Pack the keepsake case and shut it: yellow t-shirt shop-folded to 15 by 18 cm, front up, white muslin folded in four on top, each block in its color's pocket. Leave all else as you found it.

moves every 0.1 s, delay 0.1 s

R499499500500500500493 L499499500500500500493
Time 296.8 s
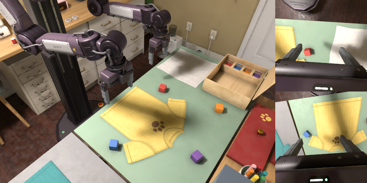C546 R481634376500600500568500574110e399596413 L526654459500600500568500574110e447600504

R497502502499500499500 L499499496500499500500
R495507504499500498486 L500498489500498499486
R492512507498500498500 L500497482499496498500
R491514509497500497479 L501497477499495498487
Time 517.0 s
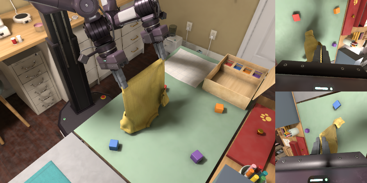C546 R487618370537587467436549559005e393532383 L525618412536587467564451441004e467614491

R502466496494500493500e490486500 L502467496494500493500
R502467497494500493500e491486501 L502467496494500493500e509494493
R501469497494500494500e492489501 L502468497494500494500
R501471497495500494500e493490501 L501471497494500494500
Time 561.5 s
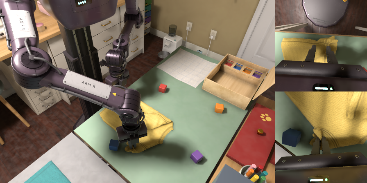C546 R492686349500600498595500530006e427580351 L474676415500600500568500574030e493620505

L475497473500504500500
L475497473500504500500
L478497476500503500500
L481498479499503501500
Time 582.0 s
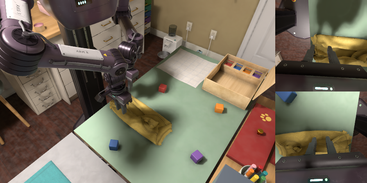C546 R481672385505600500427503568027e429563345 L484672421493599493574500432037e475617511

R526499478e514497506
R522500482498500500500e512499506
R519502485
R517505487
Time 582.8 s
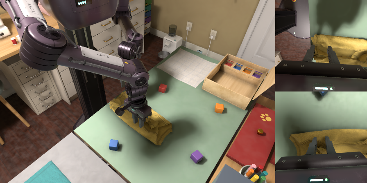C546 R500677370504600496427505568024e440564351 L484672421493599493574500432037e475617511

R510511497
R507507499
R505503502
R505501505
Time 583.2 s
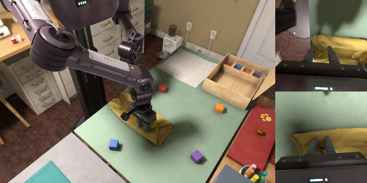C546 R504682369504600496427505568024e444567354 L484672421493599493574500432037e475617511

R506500508
R506499510
R507499511
R507500511
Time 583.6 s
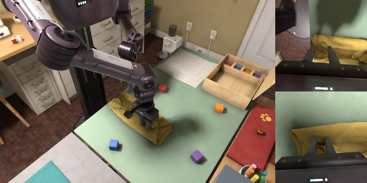C546 R507682372504600496427505568024e447568357 L484672421493599493574500432037e475617511

R507500511
R507499511
R507499511
R507499511e510500509
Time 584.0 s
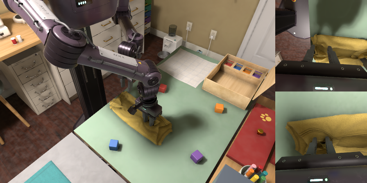C546 R511682377504600496427505568024e450570360 L484672421493599493574500432037e475617511

R507499511
R507499511
R507499512
R508499512
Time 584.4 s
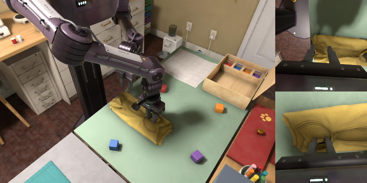C546 R514682382504600496427506568024e454570363 L484672421493599493574500432037e475617511

R507498512
R506498511
R503498509
R501498506500500500503
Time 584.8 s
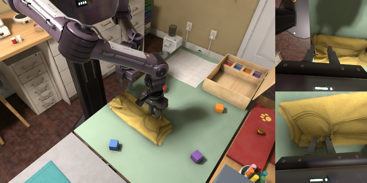C546 R518681386504600496427505568024e457571367 L484672421493599493574500432037e475617511

R498494503
R496490502500500500504
R494486501
R493483501500500500503
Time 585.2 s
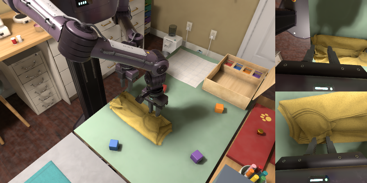C546 R517679388504600496427505568028e457570367 L484672421493599493574500432037e475617511

R491483501
R489486500
R484491497e491491488
R476494493500500500503
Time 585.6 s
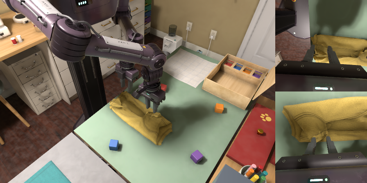C546 R513672388504600496427505568030e454566362 L484672421493599493574500432037e475617511

R467495489
R461496486501500500500
R457497486
R457497488501500501503e470493480
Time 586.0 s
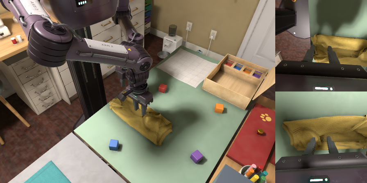C546 R499670383504600497427505568033e444563353 L484672421493599493574500432037e475617511

R463498495e475494485
R469499502e481497490
R475500511501500501500
R479500517
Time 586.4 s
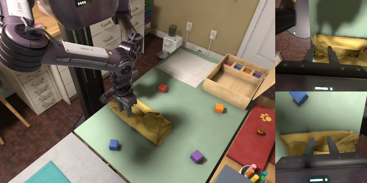C546 R483670381503600498427504568036e432560346 L484672421493599493574500432037e475617511

R479501521502500500500
R478502523503500499500
R477503523504500498500
R478503522504500498500e488503496
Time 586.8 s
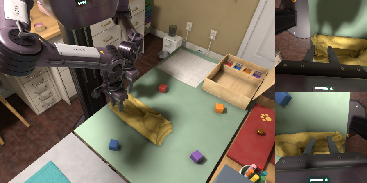C546 R474670391504600501427502568036e427563344 L484672421493599493574500432037e475617511

R480503521504500498500
R483502518503500498500
R488502514502500499500
R492501509
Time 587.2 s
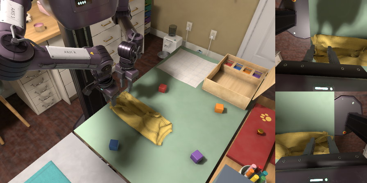C546 R466672399507600506427501568036e422565343 L484672421493599493574500432037e475617511

R496500505501500500500
hold
hold
R500504502 L499503501
